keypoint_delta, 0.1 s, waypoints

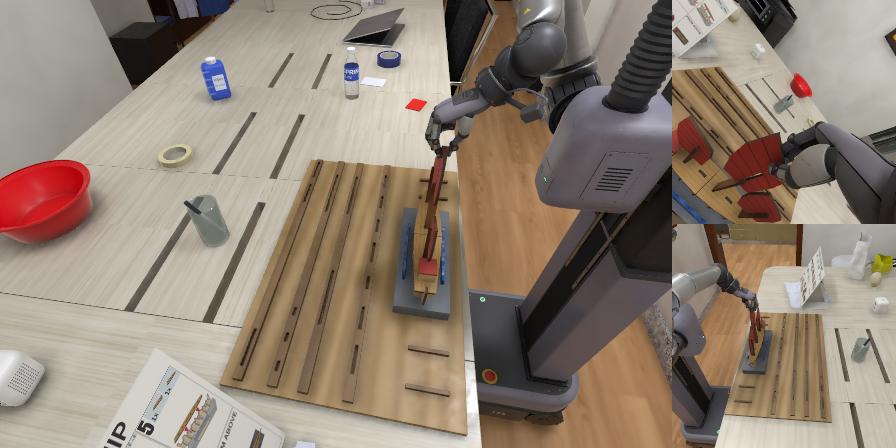R 176 389 541, -4 100 0, -98 -4 18, 0, tips 13 33 104, 20 45 105, 5 46 105, -8 36 47. Base. Camera 711, -4 73 69, 100 5 0

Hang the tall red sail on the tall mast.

R500505500496501501505501499t502514495i499494498m500495498r500499501 B500500500
